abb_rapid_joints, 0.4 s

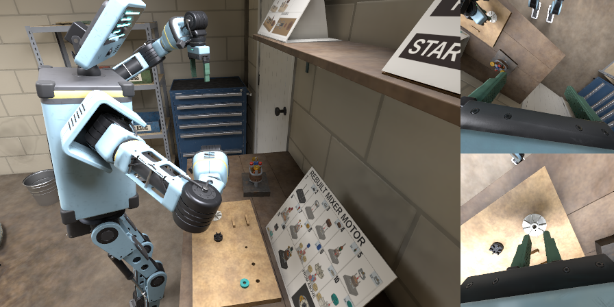R joints 52 66 -66 130 64 -86 102, 305 -296 907, 1 -1 -100, 67 74 0, 24. L joints 121 7 -73 71 -74 115 -109, 431 11 1317, 0 0 -100, 0 100 0, 110. Torso joints 512. Base. Camera -54 -992 1547, 46 74 -48, 84 -54 -2
T_ROB_R: MoveAbsJ [52.4,66.4,-65.6,129.6,63.9,-86.4,102.4], vmax, fine, tool0;
T_ROB_R: g_MoveTo 23.9;
T_ROB_L: MoveAbsJ [121.0,6.6,-72.6,70.7,-74.0,115.1,-108.9], vmax, fine, tool0;
T_ROB_L: g_MoveTo 110.0;
Set_torso [511.7];
Set_base [0.0,0.0,0.0];

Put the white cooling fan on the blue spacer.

T_ROB_R: MoveAbsJ [50.9,66.6,-66.4,129.3,62.3,-85.2,102.7], vmax, fine, tool0;
